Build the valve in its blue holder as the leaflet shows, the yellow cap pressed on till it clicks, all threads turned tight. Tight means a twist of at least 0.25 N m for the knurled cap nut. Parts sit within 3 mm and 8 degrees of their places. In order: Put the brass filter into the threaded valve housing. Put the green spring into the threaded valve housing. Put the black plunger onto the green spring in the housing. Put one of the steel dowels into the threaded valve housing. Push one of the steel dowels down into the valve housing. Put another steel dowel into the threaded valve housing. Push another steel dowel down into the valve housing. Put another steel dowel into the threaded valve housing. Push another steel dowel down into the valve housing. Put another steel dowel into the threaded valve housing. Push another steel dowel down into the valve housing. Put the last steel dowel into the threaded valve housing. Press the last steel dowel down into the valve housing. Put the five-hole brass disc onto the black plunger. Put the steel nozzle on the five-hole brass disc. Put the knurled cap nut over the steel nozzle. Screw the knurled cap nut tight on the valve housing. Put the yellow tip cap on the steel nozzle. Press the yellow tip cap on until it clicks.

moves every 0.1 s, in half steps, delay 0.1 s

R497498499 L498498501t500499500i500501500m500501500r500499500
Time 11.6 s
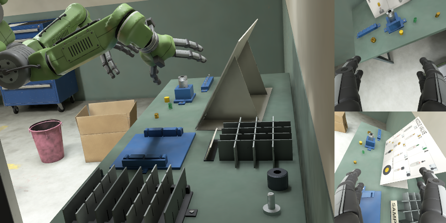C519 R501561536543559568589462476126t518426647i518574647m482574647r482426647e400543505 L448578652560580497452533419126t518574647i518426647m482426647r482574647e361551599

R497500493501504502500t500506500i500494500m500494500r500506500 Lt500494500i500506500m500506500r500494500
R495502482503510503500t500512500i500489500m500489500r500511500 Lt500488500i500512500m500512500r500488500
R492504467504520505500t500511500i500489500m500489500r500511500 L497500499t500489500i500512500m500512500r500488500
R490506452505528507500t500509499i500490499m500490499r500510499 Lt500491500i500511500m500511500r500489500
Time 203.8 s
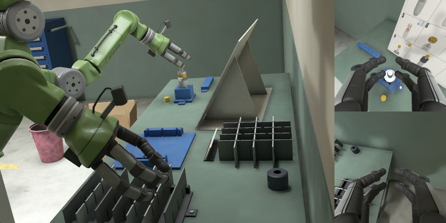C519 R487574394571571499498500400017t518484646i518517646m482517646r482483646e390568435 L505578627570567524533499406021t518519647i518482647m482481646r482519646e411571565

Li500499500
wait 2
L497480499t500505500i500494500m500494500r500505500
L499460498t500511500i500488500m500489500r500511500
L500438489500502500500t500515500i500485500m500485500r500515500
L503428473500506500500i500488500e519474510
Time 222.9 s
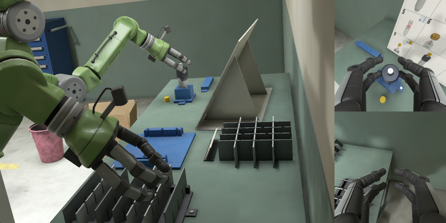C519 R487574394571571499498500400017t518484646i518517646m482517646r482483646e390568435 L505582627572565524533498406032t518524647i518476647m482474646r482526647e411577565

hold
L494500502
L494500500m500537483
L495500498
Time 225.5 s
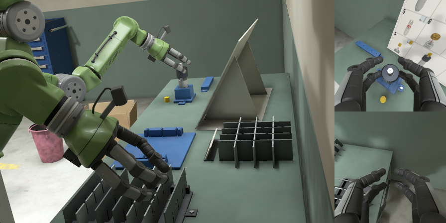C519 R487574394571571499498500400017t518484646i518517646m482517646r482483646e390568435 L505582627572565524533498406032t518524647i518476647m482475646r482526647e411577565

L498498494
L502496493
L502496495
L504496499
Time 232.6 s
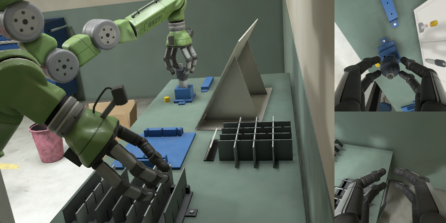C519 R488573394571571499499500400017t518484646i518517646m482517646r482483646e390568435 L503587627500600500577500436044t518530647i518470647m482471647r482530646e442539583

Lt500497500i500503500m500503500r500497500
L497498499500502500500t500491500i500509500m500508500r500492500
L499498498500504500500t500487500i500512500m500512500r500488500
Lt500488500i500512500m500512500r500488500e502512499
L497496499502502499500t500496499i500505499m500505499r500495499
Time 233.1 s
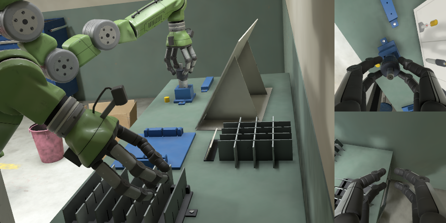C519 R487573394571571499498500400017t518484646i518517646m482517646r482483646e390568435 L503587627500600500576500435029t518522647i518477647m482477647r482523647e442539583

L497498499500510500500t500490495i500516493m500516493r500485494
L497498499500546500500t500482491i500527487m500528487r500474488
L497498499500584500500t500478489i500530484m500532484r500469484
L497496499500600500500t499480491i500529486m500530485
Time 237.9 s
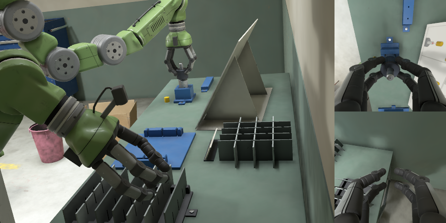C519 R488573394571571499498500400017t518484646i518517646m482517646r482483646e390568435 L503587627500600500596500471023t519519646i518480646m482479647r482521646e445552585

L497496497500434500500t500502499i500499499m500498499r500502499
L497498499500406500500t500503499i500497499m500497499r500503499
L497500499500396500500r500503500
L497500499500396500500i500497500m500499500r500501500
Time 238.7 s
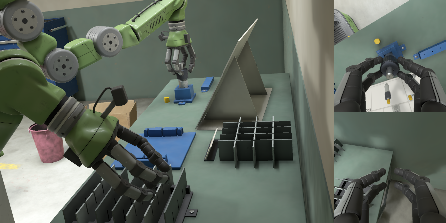C519 R488574394571571499499500400017t518484646i518517646m482517646r482483646e390568435 L503587627500600500559500581031t519523645i518476646m482475646r482525646e443545584

L497498499500396500500t500502500i500499500
L497498499502396499500t500502500i500499500e499490496
L497498499500396500500e501502497
L499498498500396500500e502504499
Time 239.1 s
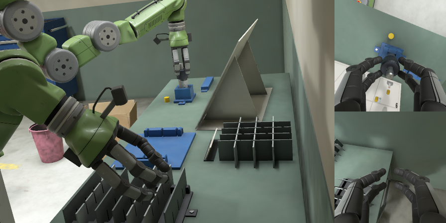C519 R487574394571571499498500400017t518484646i518517646m482517646r482483646e390568435 L503587627500600500484500599035t519526646i518475646m482474647r482526647e442541583

L497496499500396500500e502500499
L497496499500396500500e502500499
L497498499500396500500
L497498499500398500500
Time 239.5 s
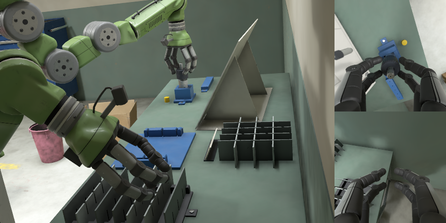C519 R488573394571571499498500400017t518484646i518517646m482517646r482483646e390568435 L503587627500600500418500557036t519526646i518474646m482474647r482526647e442541583

L497496499499396498500
L497498499499396498500
L497498499500396500500
L497496499500396500500
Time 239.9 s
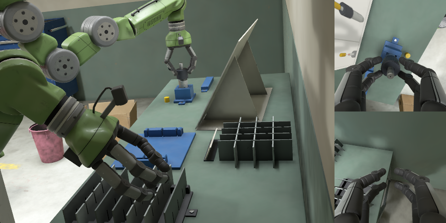C519 R487573394571571499498500400017t518484646i518517646m482517646r482483646e390568435 L503587627500600500402500483036t519526646i518474646m482474647r482526647e441536582

L497498499500396500500
L497498499500396500500
L497498499502396499500
L497496499502396499500
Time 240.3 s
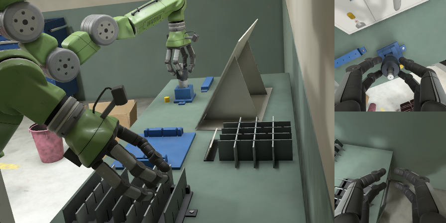C519 R487574394571571499498500400017t518484646i518517646m482517646r482483646e390568435 L503587627500600500444500417036t519526646i518474646m482474647r482526647e441535583

L497498497500396500500
L497498497500396500500
L497498499500396500500
L497498499500396500500
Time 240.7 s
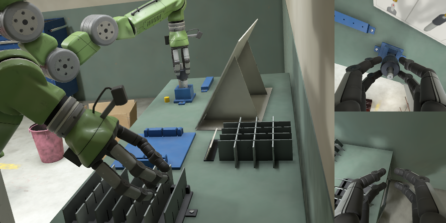C519 R487573394571571499498500400017t518484646i518517646m482517646r482483646e390568435 L503587627500600500519500402036t519526646i518474646m482474647r482526647e441536582

L497498499500396500500
L497496499502420499500
L497496499502462499500
hold
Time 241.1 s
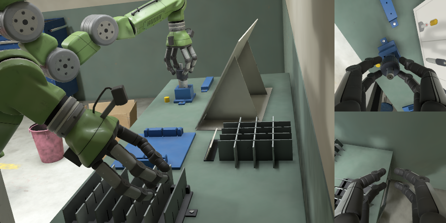C519 R487573394571571499498500400017t518484646i518517646m482517646r482483646e390568435 L503587627500600500579500439036t519526646i518474646m482474647r482526647e441535582

hold
L497500499500500500500
hold
Lt500496500i500505500m500505500r500495500
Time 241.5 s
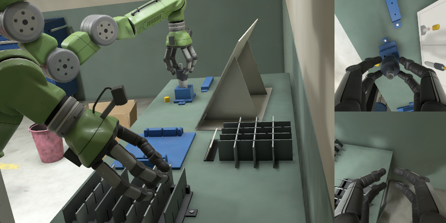C519 R487573394571571499498500400017t518484646i518517646m482517646r482483646e390568435 L503587627500600500582500442036t519526646i518474646m482474647r482526647e441536582

L499496498499502498500t500490500i500511500m500511500r500489500
L499496498499504498500t500489500
L497498499500504500500t500499500i500503499m500504499r500496499
L497498499500526500500t500493496i500515493m500516493r500484493
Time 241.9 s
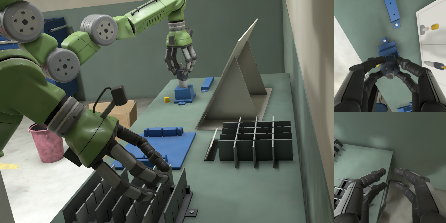C519 R487573394571571499499500400017t518484646i518517646m482517646r482483646e390568435 L503587627500600500581500441024t519519647i518479647m482479648r482521648e441536582

L497500499500566500500t500488494i500522490m500523489r500477489
L497498499500594500500i500520491r500478490
L497496497500602500500t500487495i500520492r500477490
L497496499500602500500t499486494i500523490m500524489r500474488
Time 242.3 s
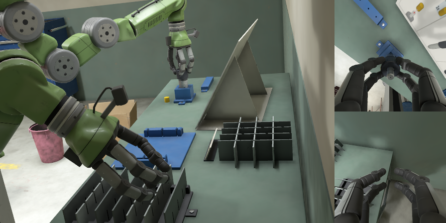C519 R488574394571571499499500400017t518484646i518517646m482517646r482483646e390568435 L503587627500600500540500408021t519519645i518481645m482481646r482520646e441538583

L497496499500602500500t499484493i500526488m500527487r500471486
L497496499502602499500t499483492i500528487m500528486r500470485
L497496499502604499500
L497496499500604500500t499483493i500527487
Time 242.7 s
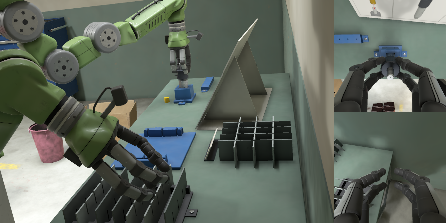C519 R487573394571571499498500400017t518484646i518517646m482517646r482483646e390568435 L503587627500600500464500407020t519518645i518482645m482482645r482519646e442542583

L497496499500602500500
L497496499500602500500
L497496499500604500500e503502503
L497496499500604500500
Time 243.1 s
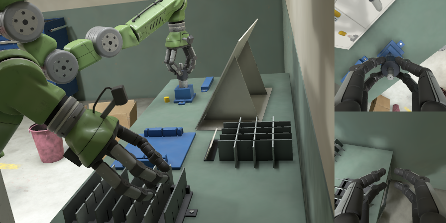C519 R487573394571571499498500400017t518484646i518517646m482517646r482483646e390568435 L503587627500600500409500459020t520518645i518482645m482482645r482519646e443545583

L497496499500602500500
L497496499500602500500
L497496499500602500500
L497496499500604500500
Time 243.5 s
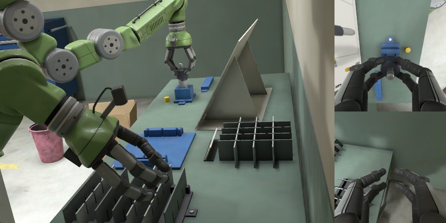C519 R487574394571571499499500400017t518484646i518517646m482517646r482483646e390568435 L503587627500600500407500536020t520518645i518482645m482482645r482519646e443547584

L497496499500604500500
L497496499502602499500
L497496499502602499500
L497496499500604500500
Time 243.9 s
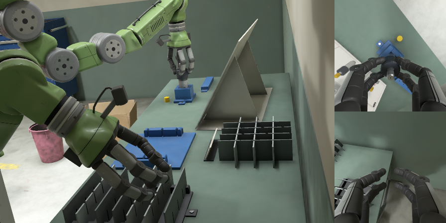C519 R487573394571571499499500400017t518484646i518517646m482517646r482483646e390568435 L503587627500600500459500591020t520518645i518482645m482482645r482519646e444551585

L497496499500602500500
L497496499500602500500
L497496499500602500500
L497496499500604500500
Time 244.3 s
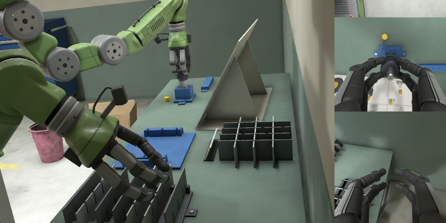C519 R487573394571571499499500400017t518484646i518517646m482517646r482483646e390568435 L503587627500600500535500594020t520518645i518482645m482482645r482519646e445552585

L497496499500604500500
L497496499500602500500
L497496499499602498500
L497496499499604498500
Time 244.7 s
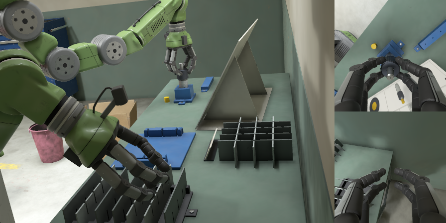C519 R487573394571571499499500400017t518484646i518517646m482517646r482483646e390568435 L503587627500600500591500542020t520518645i518482645m482482645r482519646e445552585

L497496499500604500500
L497496499502580499500i501527487m501528487r501470485
L497496499502538499500i501527487m501528487r501470485
Li501527487m501528487r501470486
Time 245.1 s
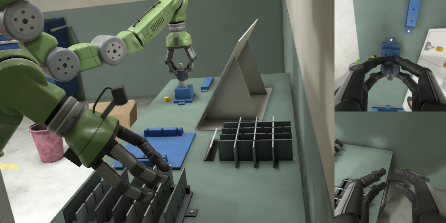C519 R488574394571571499498500400017t518484646i518517646m482517646r482483646e390568435 L503587627500600500598500478020t520518645i518482645m482482645r482519646e445553585

Lt498490496i501519492m501520492r501478491
Lt498489496i501520492m501520492r501478491
Lt498490496i502518492m502519492r502479491
Lt499488495i502520491m502520491r502477490
Lt499486494i502523490m502524490r502474488
L497498499t499484493i501526488m501527488r501471486
Lt499485494i502524489m502525489r502473488
Lt499489496i502518493m502519493r502479492
Li502518493m502519493r502479492
Lt499492497i501514495m501515495r501484494
Lt500497499i500505498m500505498r500494498
L497498499500498500500t500501500i500499500m500500499r500500499
Lt500501500m500499500r500501500
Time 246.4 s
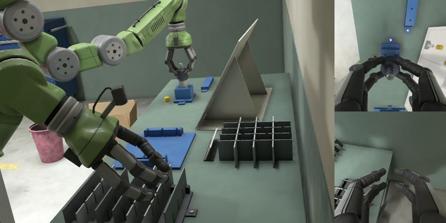C519 R487574394571571499499500400017t518484646i518517646m482517646r482483646e390568435 L503587627500600500597500478022t519519645i518481646m482481646r482520646e445553585

L497498499500490500500t500502500i500499500m500499500r500501500
L497498499500454500500t500502500i500499500m500498500r500501500
L497498499500416500500t500502500i500498500m500498500r500502500
L497498499499398498500i500498500
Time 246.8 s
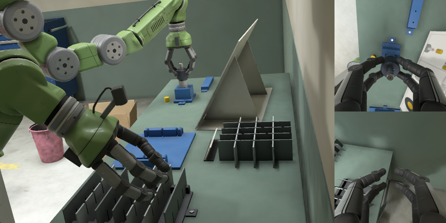C519 R487574394571571499499500400017t518484646i518517646m482517646r482483646e390568435 L503587627500600500600500493027t519522645i518479646m482478646r482522646e445552585

L497498497499396498500
L497498499500398500500
L497496499500398500500i500499500m500499500r500501500
L499496498500396500500t500501500i500498500
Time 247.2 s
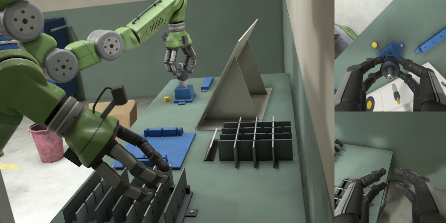C519 R487573394571571499498500400017t518484646i518517646m482517646r482483646e390568435 L503588627500600500575500566030t519523645i518477646m482477646r482524646e443547584

L499498498500396500500m500499500r500501500
L497498499500396500500t500502500m500499500r500501500
L497498497500396500500t500502501
L497498499500396500500i500499500m500499500r500501500e499494498
